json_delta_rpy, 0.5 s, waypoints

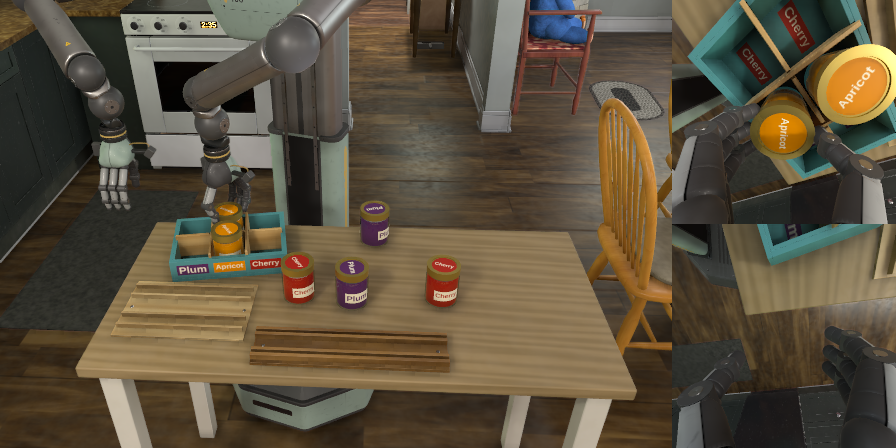R 396 -268 937, 1 0 -100, 97 25 1, 91, tips 0 -55 145, 23 54 146, 0 53 147, -23 54 147. L 341 -25 904, -4 1 -100, 97 -23 -4, 65, tips 0 40 145, 23 -35 146, 0 -43 146, -23 -36 147. Base. Camera 1441 691 1703, -78 -31 -55, -36 93 -2

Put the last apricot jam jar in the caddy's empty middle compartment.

{"right": {"position": {"x": 0.3, "y": 0.0, "z": -0.3}, "rotation": {"roll": -0.1, "pitch": 0.0, "yaw": 0.0}, "grip": 0.73, "thumb": {"thumb_x": 0.0, "thumb_y": -0.1, "thumb_z": 0.0}, "index": {"index_x": 0.0, "index_y": 0.3, "index_z": 0.0}, "middle": {"middle_x": 0.0, "middle_y": 0.3, "middle_z": 0.0}, "ring": {"ring_x": 0.0, "ring_y": 0.3, "ring_z": 0.0}}, "left": {"position": {"x": 0.3, "y": 0.8, "z": 0.0}, "rotation": {"roll": 0.0, "pitch": -0.1, "yaw": 0.0}, "grip": 0.67, "thumb": {"thumb_x": 0.0, "thumb_y": 11.5, "thumb_z": 0.8}, "index": {"index_x": 0.0, "index_y": -14.5, "index_z": 0.1}, "middle": {"middle_x": 0.0, "middle_y": -9.7, "middle_z": 1.1}, "ring": {"ring_x": 0.0, "ring_y": -13.7, "ring_z": 0.1}}, "base": {"forward": -0.1, "left": -0.1, "turn_left": 0.0}}
